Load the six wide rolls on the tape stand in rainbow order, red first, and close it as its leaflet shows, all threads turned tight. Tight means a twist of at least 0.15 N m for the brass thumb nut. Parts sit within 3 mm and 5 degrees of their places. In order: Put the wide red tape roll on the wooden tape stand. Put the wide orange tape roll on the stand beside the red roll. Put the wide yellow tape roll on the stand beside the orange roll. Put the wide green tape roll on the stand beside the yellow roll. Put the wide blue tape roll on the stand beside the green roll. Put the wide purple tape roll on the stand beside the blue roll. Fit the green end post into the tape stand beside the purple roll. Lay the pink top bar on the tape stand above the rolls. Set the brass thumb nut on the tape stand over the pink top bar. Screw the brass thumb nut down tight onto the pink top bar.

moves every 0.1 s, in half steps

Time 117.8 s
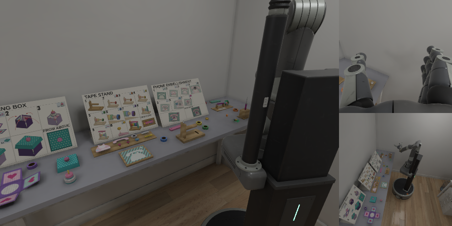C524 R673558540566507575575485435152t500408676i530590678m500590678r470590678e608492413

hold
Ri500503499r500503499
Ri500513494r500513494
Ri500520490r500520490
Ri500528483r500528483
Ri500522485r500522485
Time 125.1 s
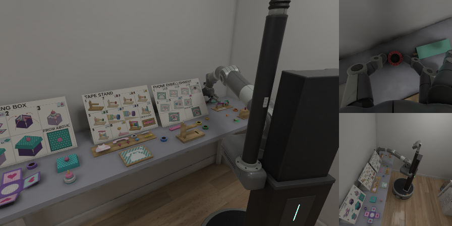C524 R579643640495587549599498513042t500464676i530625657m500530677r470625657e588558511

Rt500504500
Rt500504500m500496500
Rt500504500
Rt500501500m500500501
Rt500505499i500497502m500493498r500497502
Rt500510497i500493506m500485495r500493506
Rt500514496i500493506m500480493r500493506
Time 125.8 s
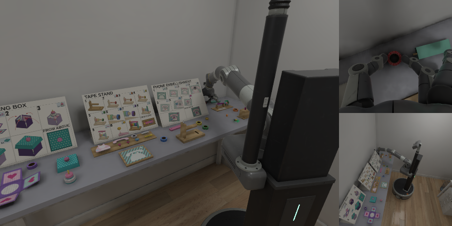C524 R580643640495587549599498513035t500467676i530622659m500525677r470622659e588558511

Ri500492506m500482494r500492506
Rt500514496i500492506m500482494r500492506
R502500500i500492506r500492506
R499480496500502498500i500492505r500492505
R494456490500504500500t500512497i500492505m500485495r500492505
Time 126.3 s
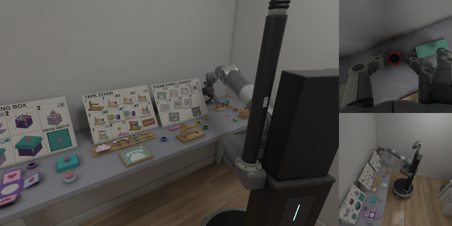C524 R579641640496587549599498512034t500468675i530608669m500525677r470608669e587557510

R499426479492508508500t500510498i500492505m500487496r500492505
R510412465484512517500t500506499i500492505m500493498r500492505
R524406450481518522500t500507499i500492504m500492498r500492504
R530412433480524524500t500508498i500495502m500489497r500495502
R527424416481526520500t500510498i500497501m500487496r500497501
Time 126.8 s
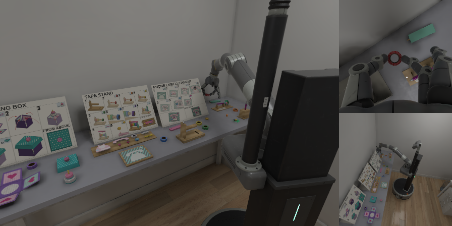C524 R583620629488591539599514497035t500468676i530598675m500526678r470598675e591541504

R526438403482528516500t500511497i500497501m500484495r500497501
R518452393485528513500t500512496m500482494e506406428
R511462388487528511500t500513496m500480493
R506472384487526511500
R498480381485526511500
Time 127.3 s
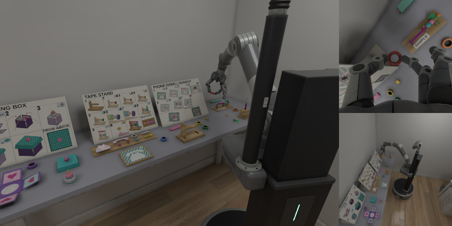C524 R587607600485593533592525470034t500469675i530595676m500526677r470595676e592515482

R490488381481524510500
R486494382481522512500
R481498385478520516500
R476502388473518519500
R471508391471516520500
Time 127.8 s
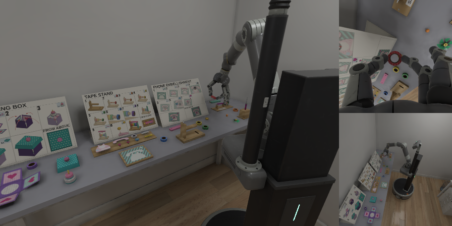C524 R582606565476595518578530445034t500469675i530595676m500526677r470595676e594502463

R469512394468514522500
R468512398466512523500
R467516402464512525500
R465518410461510526500
R462522414459508526500
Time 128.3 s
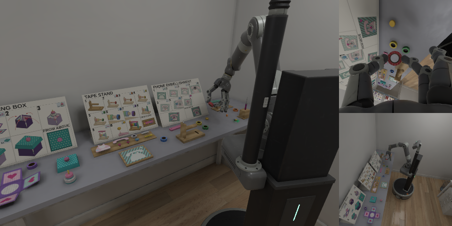C524 R572610538456589493564526428034t500469675i530595676m500526677r470595676e598499456

R463526420459506526500
R462528424459504526500
R461530428459504528500
R458534431457504527500
R457540435457502525500
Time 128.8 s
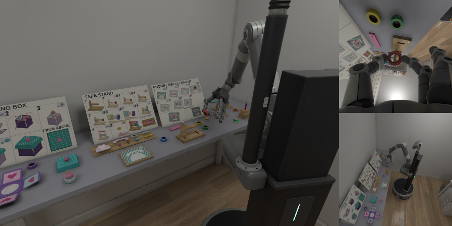C524 R561618517436568466555510417034t500469675i530595676m500526677r470595676e597503466

R456544441459500526500
R458546450467500521500
R460546458474500517500
R466542470486500509500
R475534482t500508498i500499501m500486496r500499501
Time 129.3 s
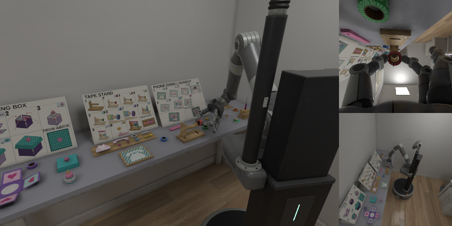C524 R551628506427549452555499416034t500469675i530595676m500526677r470595676e594514482

R486518489t500510498m500484495
Rt500508498m500486496
Rt500505499m500491498r500499500
hold
hold
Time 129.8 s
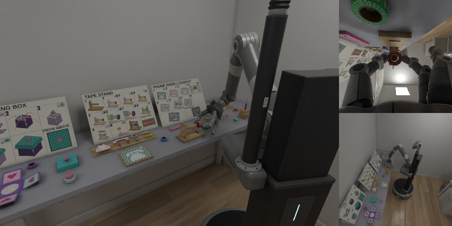C524 R549631504427549452555499416035t500468676i530594677m500526678r470593677e593515483

R494500499m500491497
R489500495
R487500495
R489500493
R489500493
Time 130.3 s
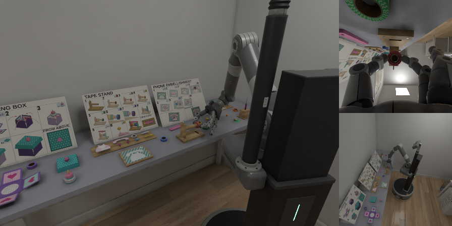C524 R546631503427549452555499416035t500468676i530594677m500526678r470594677e592515482

R486498491
R477498485
R466500478
R463500475
R462500477
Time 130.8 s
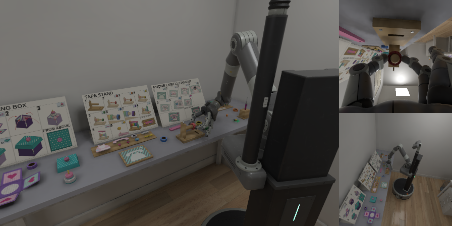C524 R538631498427549452555499416035t500468676i530594677m500526678r470594677e589513479

R462500477
R463500475
R463500475
R464498478
R475500484
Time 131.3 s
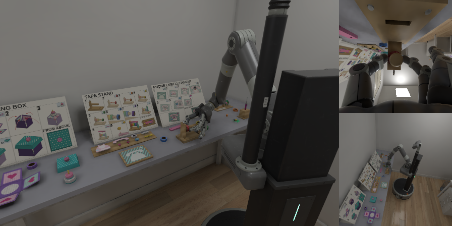C524 R528631492427549452555499416035t500468676i530594677m500526678r470594677e584512475

R488500491
R496500499
hold
R500500500
hold
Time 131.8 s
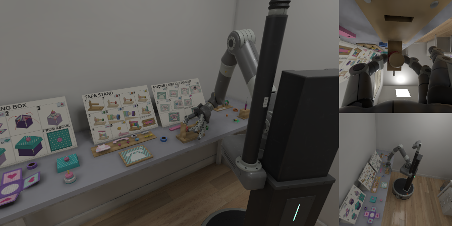C524 R527631491427549452555499416035t500468676i530594677m500526678r470594677e584512475

Rt500504499m500493498r500501500
R500498500t500501500m500498500r500501500
R502498500t500499500m500501500r500499500
Rt500498500m500502500r500499500
Rt500497500m500503500
Rt500496500m500504500
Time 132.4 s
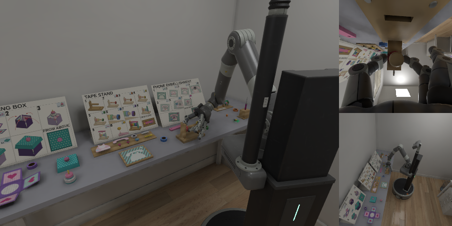C524 R527630491427549452555499416039t500466676i530594677m500528678r470593677e584512475

Rt500493500i500515492m500509500r500514493
Rt500495500i500519490m500508500r500520489
R503486503i500519489m500506500
R511466507i500513491r500515490
R520452519509498496500i500507494r500512491
